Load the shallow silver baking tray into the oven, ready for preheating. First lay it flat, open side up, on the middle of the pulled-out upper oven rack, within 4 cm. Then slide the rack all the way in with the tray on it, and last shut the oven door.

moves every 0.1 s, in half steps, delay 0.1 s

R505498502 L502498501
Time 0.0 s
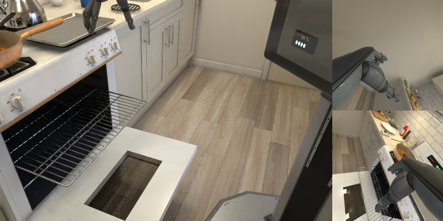C535 R457570475500600500407500463114t518487647i525624648m505625649r485625645l467623622e534491549 L513560223400497500501496600114t518513647i525376648m505376649r485375645l467377622e645592252

R505498504502498501500t500503501i500496501m500496500r500496500l500497501
R503498508504494502500t500507501i500493501m500493500r500493500l500495503e499514502
R500500515510488502500t500510501i500491500m500490500r500490500l500493504e499504502
R498502523516480503500t500511500i500490500m500489500r500490500l500494503e499484493
R499506532524470504500t500510500i500490500m500489500r500489500l501494503e499466487
R497508540531460505500t500510500i500490500m500489500r500489500l500495502e499462482
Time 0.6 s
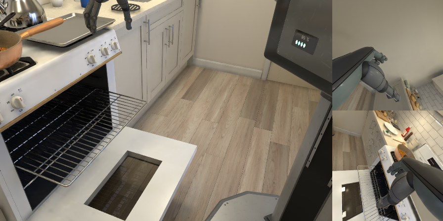C535 R457571478499600507411502455094t518500648i525612649m505612649r485613645l467613627e534490548 L512560224400497500501496600114t518513647i525376648m505376649r485375645l467377622e645592252

R496510542534456507500t500511500i500490500m500490500r500489500l500494502e498468486
R496510544532456506500t500511500i500490500m500489500r500490500l500492502e502514505
R496508544531460505500t500510500i500489500m500489500r500490500l500490501e501536512
R496508544530462502500t500509500i500489500m500489500r500489500l500490500e501510507
R498508543530462502500t500509500i500489500m500489500r500489500l500490500e499484493
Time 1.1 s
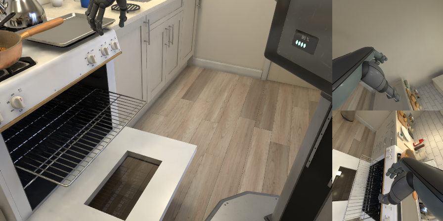C535 R454573488488594531431515429058t518517648i525593649m505593649r485594645l467599630e534490549 L512560224400497501501496600114t518513647i525376648m505376649r485375645l467377622e645592252

R497508540530462502500t500509500i500489500m500489500r500489500l500490500e501502503
R497510545531458503500t500509500i500489500m500489500r500489500l500490500e501512503
R497512551536452503500t500510500i500489500m500489500r500489500l500489500e500488491
R496514557539448502500t500511500i500494500m500495500r500495500l500489500e499482488
R496514557539448500500t500503500m500499500r500496500l500495500e498488495
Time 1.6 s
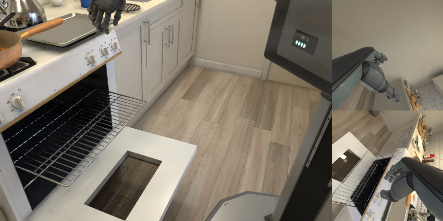C535 R452576498474585546455531417030t518530648i525577650m505577649r485578645l467584630e533488548 L512560223400497501501496600114t518513647i525376648m505376649r485375645l467377622e645592252

R494512557538448499500t501509497i500493498m500496499l500496500e504528511
R495512559538450498500t500501500i500498500m500498500e505542518
R496514557538450498500t500503499i500498499m500499499e508552521
R495514559541450497500t501511498i500495499m500498499e508548521
R493514558539448496500t500500501i500502500m500500501e506546516
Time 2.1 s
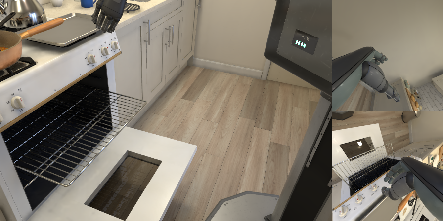C535 R449579511455570555489557418020t518536647i525573649m505575648r485576645l467578630e535496551 L512560223400497501501496600114t518513647i525376648m505376649r485375645l467377622e645592252

R493512558540448494500t500502500i500500501m500499500e507542514
R493514560539448491500t499494501i500505501m500501500e506540516
R492512562539448491500e505540509
R490514561537448490500t499497501i500502500m500501501e506540511
R488510560535448490500e505538509
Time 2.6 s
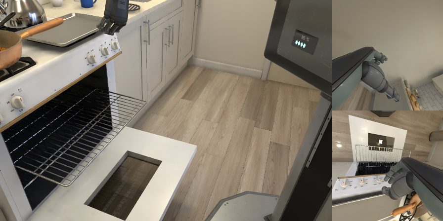C535 R445582524436557551522578441020t518537647i525575649m505575648r485576645l467578630e536503553 L512560223400497501501496600114t518513647i525376648m505376649r485375645l467377622e645592252

R486510560533450486500e506540511
R485508557528452486500
R485506548521460487500
R487504538514468489500 L503498499
R493502525509478491500
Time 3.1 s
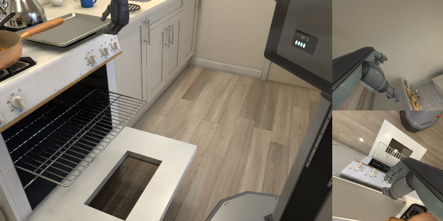C535 R440585536424555536548584473021t518536648i525575649m505575649r485576645l467578630e537508555 L512560223400497500501496600114t518513647i525376648m505376649r485375645l467377622e645592252

R497498516
R501496507503494497500
hold
hold
hold
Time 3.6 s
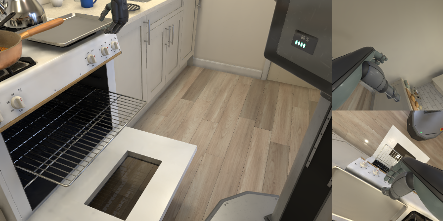C535 R439585538424556532552583478021t518536648i525575649m505575649r485576645l467578630e537510555 L512560223400497500501496600114t518513647i525376648m505376649r485375645l467377622e645592252

hold
hold
R506496501
R506494501
R506494501
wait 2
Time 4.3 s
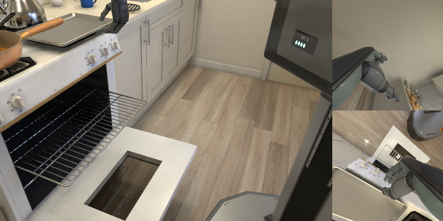C535 R439585538424556533552583478021t518536648i525575649m505575649r485576645l467578630e537508555 L512560223400497500501496600114t518513647i525376648m505376649r485375645l467377622e645592252

R488506508498500499500
R473518516497500497500
R454534523495502491500
R444542527496502489500
R444544523496500489500
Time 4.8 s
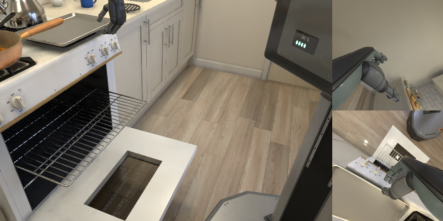C535 R434589541426560531554580476021t518536648i525575649m505575649r485576645l467578630e533531554 L513560223400497501501496600114t518513647i525376648m505376649r485375645l467377622e645592252

R450538519499500493500
R460532515500500496500
R468530512499502497500
R484526506
R500520500
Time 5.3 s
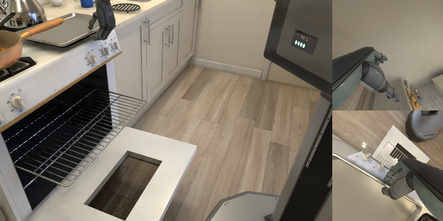C535 R424597545430564530559577474021t518536648i525575649m505575649r485576645l467578630e524548547 L513560223400497500501496600114t518513647i525376648m505376649r485375645l467377622e645592252

R521508492502500501500
R537502486503500503500
R550498481
R556498477501500503500t501504499
R560498474501500503500
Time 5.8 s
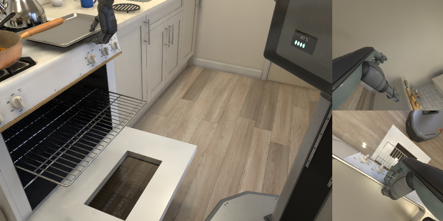C535 R429600543429563531558578475024t517534649i525575649m505575649r485576645l467578630e530544551 L512560224400497501501496600114t518513647i525376648m505376649r485375645l467377622e645592252

R557498475502500505500t501505499
R541500486505500513500
R521502498511500525500
R503504508513498534500t500503499
R492504512516498538500
